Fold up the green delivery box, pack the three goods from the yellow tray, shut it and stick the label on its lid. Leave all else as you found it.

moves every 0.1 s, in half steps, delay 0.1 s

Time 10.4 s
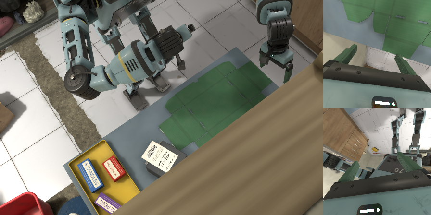C565 R499713422516565575414547477110e420705368 L594754400516596477444528578110e574707489

R530428518564528505500e482512498
R536426504566530507500e482514498
R540424486565530511500e484514498
R544420471567532514500e482512498
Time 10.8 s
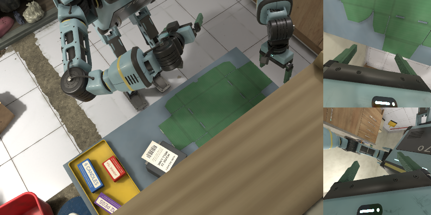C565 R507697425531526591412543518110e417707367 L594754400516596477444528578110e574706489

R548424451571536516500e480514498
R550432431572536520500e480512498
R552442413572536522500e480514500
R552454395575540527500e480516500
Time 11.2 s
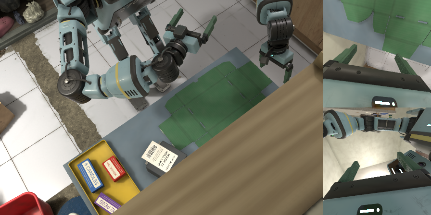C565 R517681413554485582418511556110e413710367 L594754400516596477444528578110e574707489

R550472381575540529500e478514500
R547494370575538531500e480514500
R542514360577536533500e482512500
R534538361577536535500e482512500
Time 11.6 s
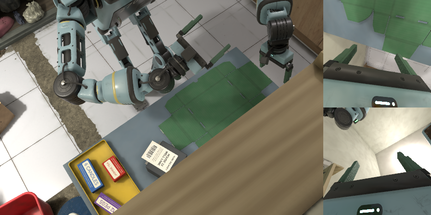C565 R528677386580462546441457568110e409712367 L594754400516596477444528578110e574707489

R530556362572538538500e484508500
R530570373564538541500
R531576389554536540500
R523584404550534542500
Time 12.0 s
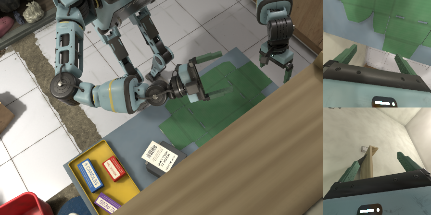C565 R535689357597476504476414546110e407713367 L594753400516596477444528578110e574707489

R512592415550534542500e510494499
R500596426550532542500e510502501
R491600441548530542500e510502501
R479602451548530542500e506498501
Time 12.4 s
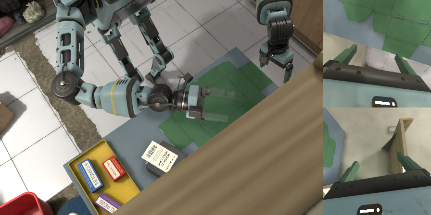C565 R537709339597510477513401511110e409712367 L594753400516596477444528578110e574706489

R472600463546528541500e506496501
R467596474544526539500
R459590485542524539500
R454584495540522539500
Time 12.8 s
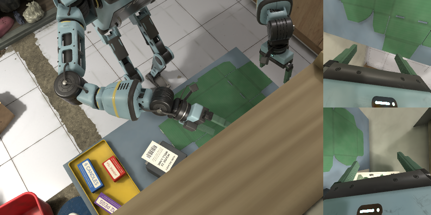C565 R530731332583547469540412473110e411711367 L594754400516596477444528578110e574707489

R451576503538520538500
R450568513534518536500
R450560516532516534500
R449552520531514532500
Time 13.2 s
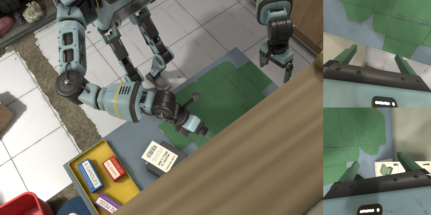C565 R519747333561575475555437444110e412710367 L594753400516596477444528578110e574707489

R451542523529514531500
R457532521525512531500
R472516513511512527500
R486502502500510522500e526496503
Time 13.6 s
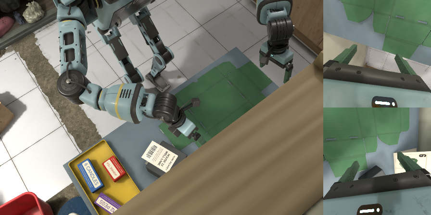C565 R509756338540591486559463429110e415709367 L594753400516596477444528578110e574707489

R492496497496510520500e532498504
R494496497496512518500e528498505
R494494497496510516500
R494494497496508514500
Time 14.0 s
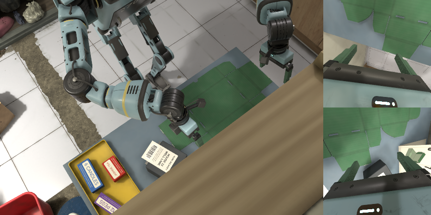C565 R508755337526595481558469425110e421708368 L594753400516596477444528578110e574706489

R494494497497508512500
R496494500497506508500e512502503
R496496500497504506500
hold
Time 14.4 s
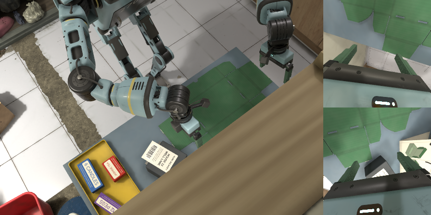C565 R506754337517596478557472422110e423708369 L594753400516596477444528578110e574706489

hold
hold
R502506498500500500491 L500508498500500500491
R503516494500500500471 L502518496500500500471
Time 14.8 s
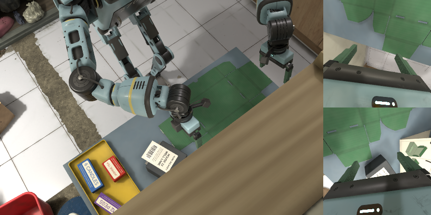C565 R506754337516596478556472422109e424708369 L594754400516596477444528578103e574707489

R503530490 L507530493
R503540488500500500465 L509538489500498500471
R505544489 L510542487
R506546487500500500471 L510544487500500500472
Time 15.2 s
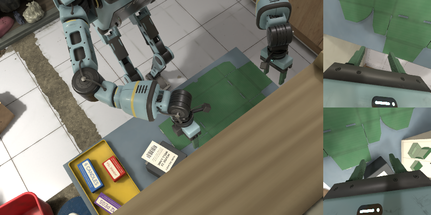C565 R507762334516596478556473422060e425712370 L595762398516596478443528578060e572710486

R506546487 L509544489
R506546487500500500474 L509544489500500500474
R506542487 L507542489
R503540488500500500490 L507538489500500500489e486512484
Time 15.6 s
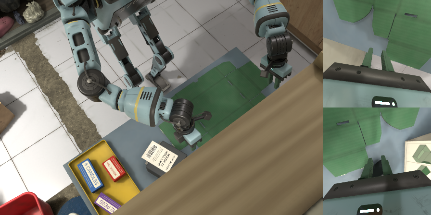C565 R508772331516596478556473422020e428716371 L597771396516596478443527578020e569715482

R503532492 L505532492e489508489
R500526496 L502526496e493508493
R500522498 L500524498
R500524500 L500524500
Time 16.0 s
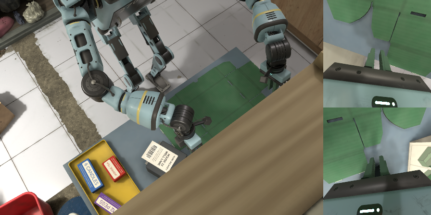C565 R509778330516596478556473422014e430719372 L598778395516596478443527578014e567717480

R500526500 L500524500
R500524502 L500524500
R500514502
L500504500
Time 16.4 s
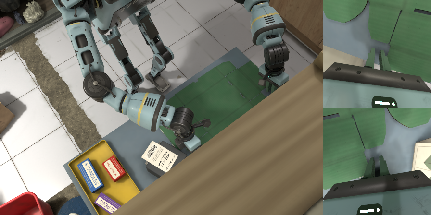C565 R509782330516596478556472422014e430721373 L598782395516596478443527578014e566719480

hold
hold
R495504508 L495504508
R488504517 L488506517
R483504522 L483506524500500500500
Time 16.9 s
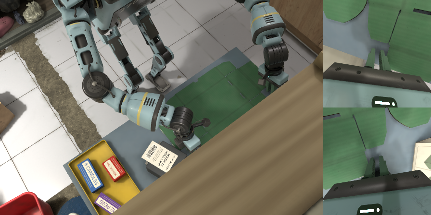C565 R508782332517596478556472422013e428721372 L597782396516596477444528578012e568719482

R481504526 L481506530
R476504532e467498490 L476506534
R474504533 L476506538
R476504532 L476506536
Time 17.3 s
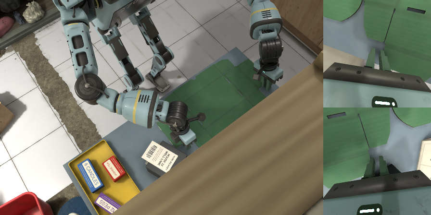C565 R503782338517596477556472422013e421721370 L593782402517596477444529578013e573720490

R481502526 L481504530
R490486513 L488486515
R499468508500500500505 L490470497502500504517e503480494
R506460537494500495500 L459464469500502516500e489484473
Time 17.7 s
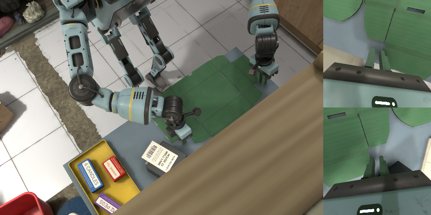C565 R501779342517596478556472422019e417720369 L590779405515596477443527578021e575718493

R505470577491500493505 L417478452499504530526e478496459
R503480601487500492500 L393486446498504538500
R502484609487500490505 L388488443498504540520
R503484613487500490500 L386492441497506542500
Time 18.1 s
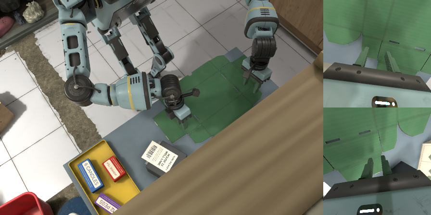C565 R502774362522592469554462425029e414721369 L569775393489596476440513579061e569719483

R504486609487500490505e518506504 L392494443498506540509
R504486611487500490500e531508508 L416514458499504530500
R503484613487500490505e543512511 L447534474498502520500
R503486615487500490500 L477538489
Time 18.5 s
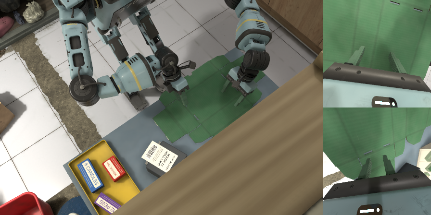C565 R502770386529587460551450430039e420723371 L550778384467591475441500581070e560724474

R504490611487500490500 L494530497
R506508607491500493500 L500524500500500500500
R507526595494500497500 L500522500
R508532571 L500522500
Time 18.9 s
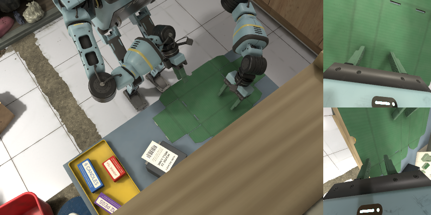C565 R503771410534582453548443434039e435729377 L550781383466590474441501581069e558726473

R507528541500500500505
R506518519
hold
R502502498502500500497
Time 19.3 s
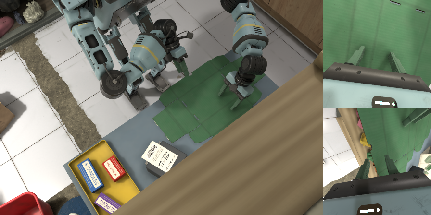C565 R504775416534582453548442434044e439733381 L550781383466590474441501581069e558726473

hold
hold
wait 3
R503502494
hold
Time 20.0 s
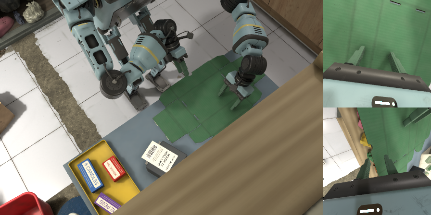C565 R504775416534582454548443434041e439733381 L550781383466590474441501581069e558726473

hold
hold
R507518491
R512534483e494504499
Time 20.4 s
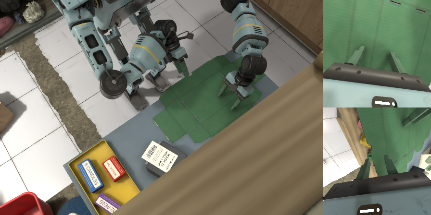C565 R505777415534582454548443434041e438733381 L550781383466590474441501581069e558726473

R517534476e494500497
R519520472
R517494476500498500500
R515468477
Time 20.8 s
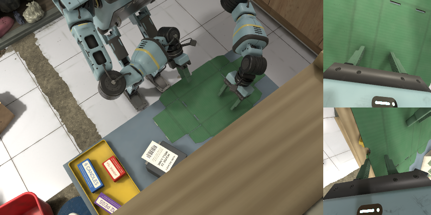C565 R508781411533583454549444434042e437733380 L550781383466590474441501581069e558726473

R519456476
R521454474
R526456469
R528464465500502500500
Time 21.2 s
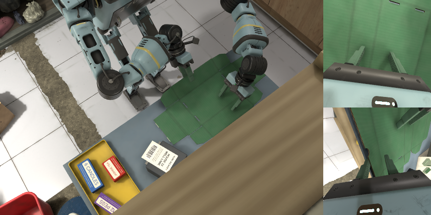C565 R511771406533583455549444434042e438728378 L550781383466590474441501580069e558726473

R529472461508502505500
R529482461513500510500
R529490459517500512500
R529498459521502512500
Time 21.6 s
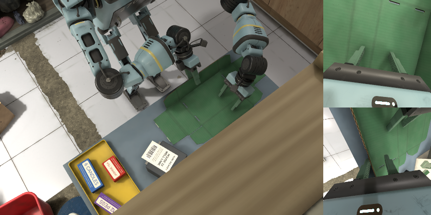C565 R517767399527589463553454429041e438724377 L550781383466590474441501580069e558726473

R527508461521502514500
R526514463520500516500e514488504
R524520464520500516500
R524526466521500514500
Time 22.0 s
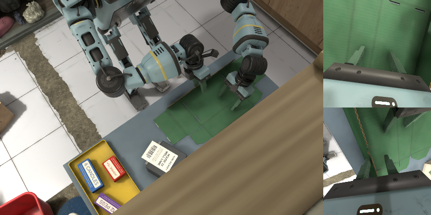C565 R522769392517596478557472422041e441722378 L550781383466590474441501580069e558726473

R522532468519500514500
R519536474515500512500
R512536479509500507500
R510536483504500504505
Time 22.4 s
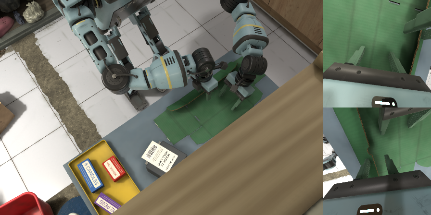C565 R525774388508599490559488420043e446723381 L550781383466590474441501581069e558726473

R505520489502502502500
R496500502502502502508
R488476515500500502500
R479456528502500502505
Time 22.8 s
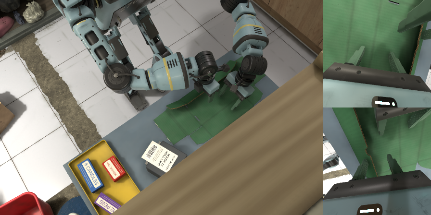C565 R524772388505600493559491420056e446722381 L550781383466590474441501581069e558726473

R463444544504500502500
R443446556504500502508e470484479
R416468545504500502500e445494470
R395492524506500505508
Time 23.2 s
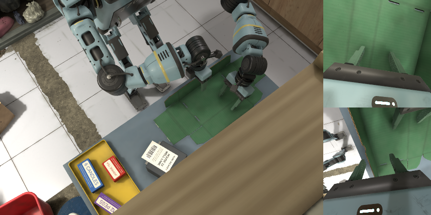C565 R512762398504600495559494419069e439720376 L550781383466590474441501581069e558726473

R384506513e408496463
R382510511504500504508e401486467
R382510509504500504500e400494475
R392512510506500505503e407506485
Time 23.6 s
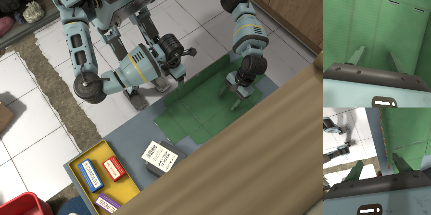C565 R487763401502600498559497419085e418719369 L550781383466590474441501581069e558726473

R415510506e424504491
R443506504
R470504503
R490502501502500502500
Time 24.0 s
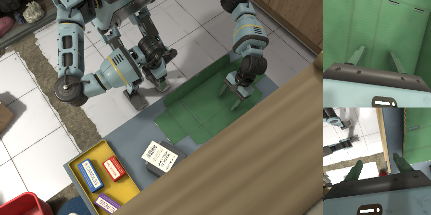C565 R474764402501600499559499419088e406719368 L550781383466590474441501581069e558726473

hold
hold
R499518494
R499538490500498500500
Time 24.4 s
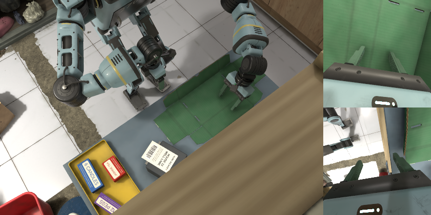C565 R473766402500600500559500419088e405720368 L550781383466590474441501581069e558726473

R505550474
R517550460500498500500
R530534445
R545512441
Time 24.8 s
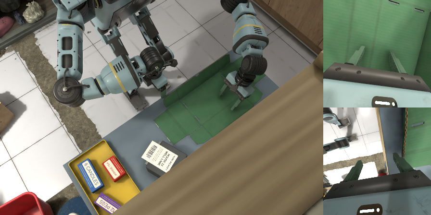C565 R476775394500600500560500420088e405724369 L550781383466590474441501581069e558726473

R558500446
R566504465
R574504490
R576504509502498500496e573498510
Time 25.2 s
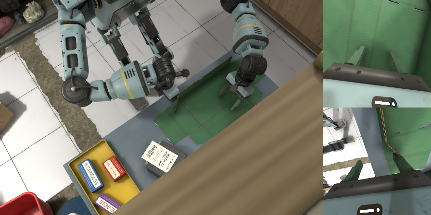C565 R490775386500600499559499419088e415723370 L550781383466590474441501581069e558726473

R570504520
R564506525502498500480
R557504531
R547502529500498500476
